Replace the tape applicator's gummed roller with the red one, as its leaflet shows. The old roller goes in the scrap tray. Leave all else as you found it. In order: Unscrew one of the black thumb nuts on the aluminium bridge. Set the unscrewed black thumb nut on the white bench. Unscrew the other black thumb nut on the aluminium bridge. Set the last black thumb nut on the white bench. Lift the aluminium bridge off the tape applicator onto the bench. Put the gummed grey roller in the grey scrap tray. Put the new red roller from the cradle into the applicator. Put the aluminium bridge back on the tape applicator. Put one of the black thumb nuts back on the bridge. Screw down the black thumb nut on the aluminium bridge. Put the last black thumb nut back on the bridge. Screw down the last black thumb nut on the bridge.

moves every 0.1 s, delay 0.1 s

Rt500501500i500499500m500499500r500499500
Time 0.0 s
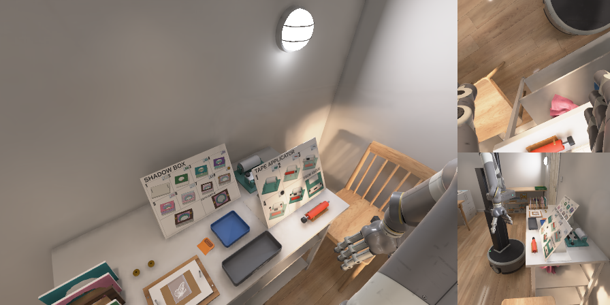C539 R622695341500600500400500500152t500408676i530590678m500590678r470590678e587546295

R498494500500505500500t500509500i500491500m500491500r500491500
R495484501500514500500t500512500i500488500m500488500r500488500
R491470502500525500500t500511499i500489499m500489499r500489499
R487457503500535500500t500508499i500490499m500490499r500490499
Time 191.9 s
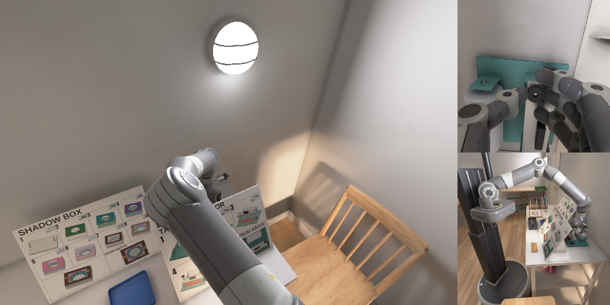C539 R478709409500600501540501408020t500480675i530510675m500523678r470512675e472590323

hold
R501499499t500510496m500488497
R501498499499496500500t500505499m500495499
R501497498500476500500t500499500m500501500
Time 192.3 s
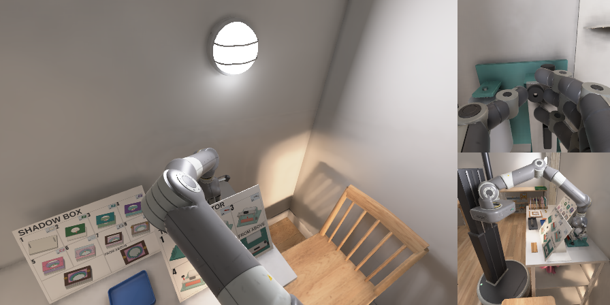C540 R478709409500600501537501407020t500480675i530510675m500523678r470512675e472591323

R501496498500454500500t500498500i500502500m500502500r500502500
R501496499500445500500t500498499i500504500m500503499r500504500
R500497499500442500500t500497499i500505500m500504499r500505500
R500498499500442500500t500494500i500512502m500505500r500510502
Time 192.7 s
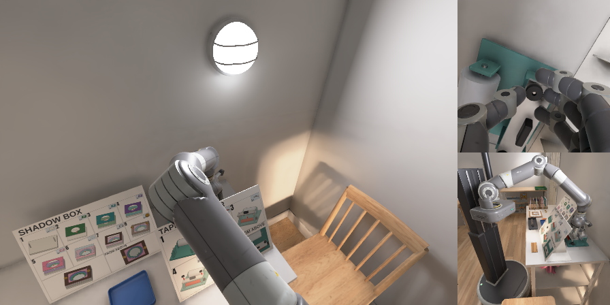C539 R478708408500600500588500452025t500477676i530512675m500525678r470514675e479583326

R500499499500443500500i500512502m500501500r500510502
R500500500500443500500i500510502r500509502
R500500500500442500500i500506501
R500499500500442500500r500503501
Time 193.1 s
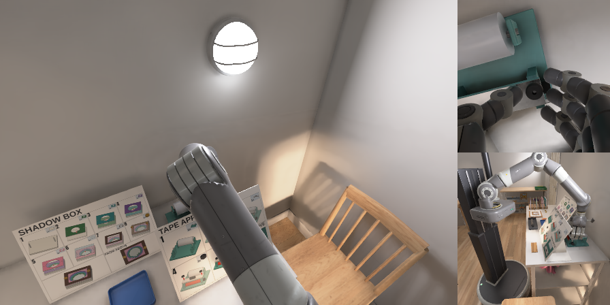C539 R478707408500600500596500528032t500472676i530523677m500528678r470523677e485579329

R501499499500443500500
R501499500500443501500
R501500499500442501500
R501500500500442500500
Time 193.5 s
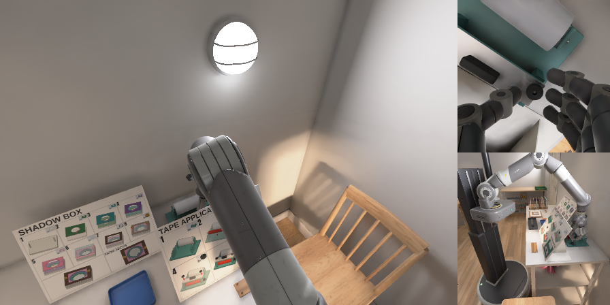C539 R479707408499600501527500596032t500471676i530526677m500527678r470526678e498575334

R500500500500443500500
R500500500500443500500
R501500500500443500500e516500507
R501500500500443500500
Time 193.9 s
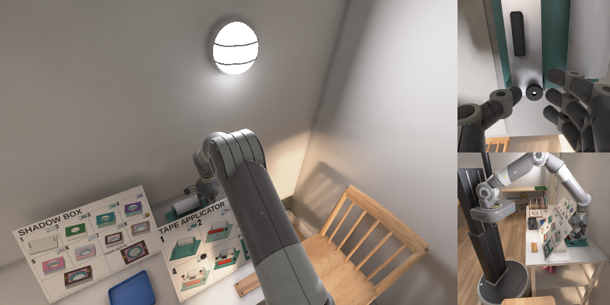C539 R479707408499600500451499587032t500471676i530526678m500527678r470526678e505574337

R500500500500443500500
R500501501500444500500
R501502501500445500500
R500502500500445500500
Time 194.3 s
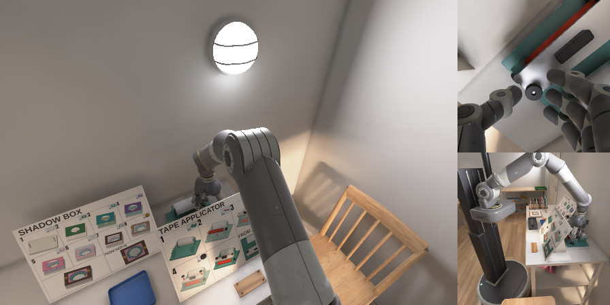C539 R479707408499600500402499518032t500471676i530526678m500527678r470526678e512575340

R500502500500445500500
R500502500500445500500
R500502501500446500500
R499501501500460500500
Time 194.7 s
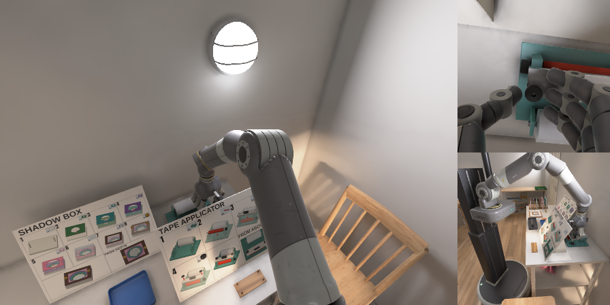C539 R479708408500600500422500438032t500471676i530526678m500527678r470526678e520577343

R500500500500483500500
hold
hold
R500500500t500501500r500499500
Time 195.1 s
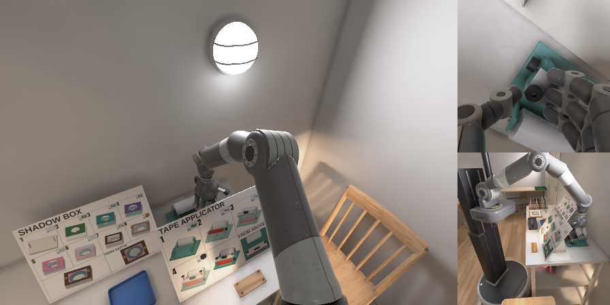C539 R479709408500600500449500414032t500471676i530526678m500527678r470526678e522578344

Rt500509500i500492500m500491500r500495500
Rt500510500i500491500m500490500
Rt500505500i500496500m500495500r500495500
Rt500499500i500496500m500501500r500495500
Rm500500499r500495500
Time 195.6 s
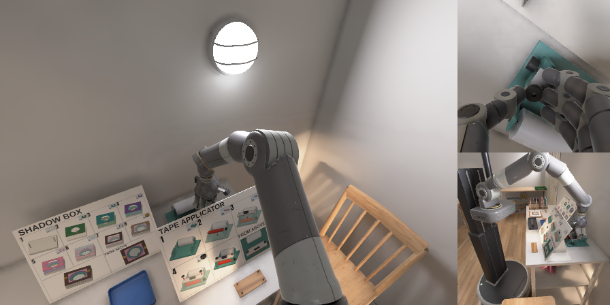C539 R479709408500600500449500414022t500477676i530519678m500522679r470522678e522578344

Rt500507498m500495499r500498499
Rt500513496i500496499m500492498r500497498
Rt500517494i500495498m500490497r500496498
R500500499500514500500m500490497
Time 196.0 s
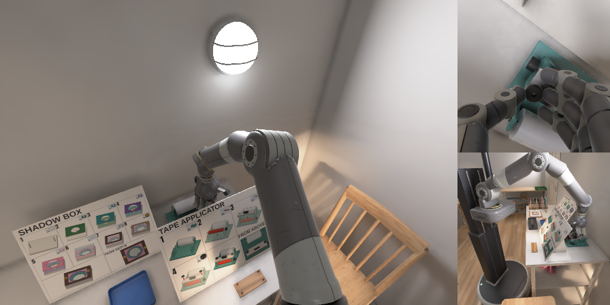C539 R479709408500600500449500414020t500478676i530516677m500522678r470517677e522578344

R500500499500537500500t500514495i500497499m500489497r500497499
R499500498500551500500m500488496
R499500498500555500500m500487496
R499500498500556500500
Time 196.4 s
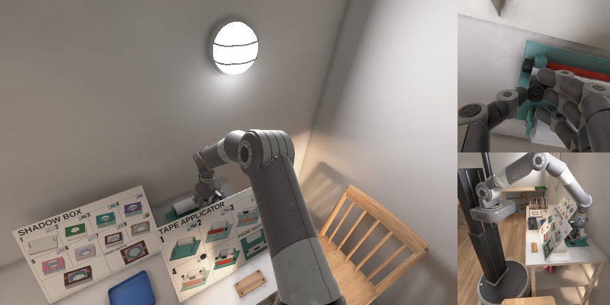C539 R479709409500600500410500456019t500480675i530512676m500523679r470514676e517577342

R499500498500556500500
R499500499500556500500
R498500499500557500500e477498491
R498500499500558500500
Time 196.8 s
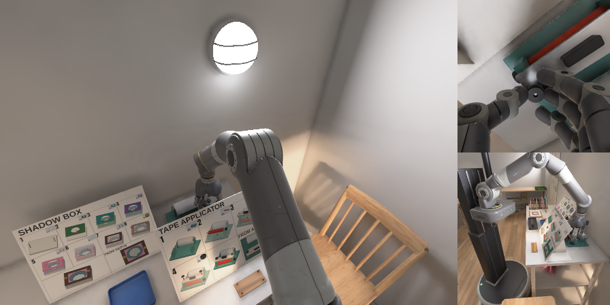C539 R479709408499600500404499529019t500480675i530512676m500523679r470514676e512576340

R498500500500558500500
R498500500500558500500
R499500500500558500500
R499500501500558500500
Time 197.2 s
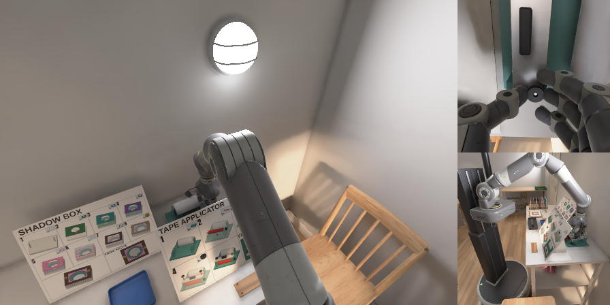C539 R479709408499600500474499596019t500480675i530512676m500523679r470514676e500575335

R499500501499558500500
R499500501500557500500
R500500501500557500500
R500500501500558500500
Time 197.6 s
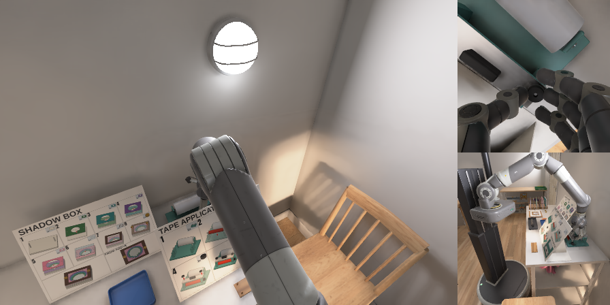C539 R478709408499600500549500587019t500480675i530512676m500523679r470513676e493577333

R501501501500558500500
R501500501500557500500
R501500501500557500500
R502500501500558500500
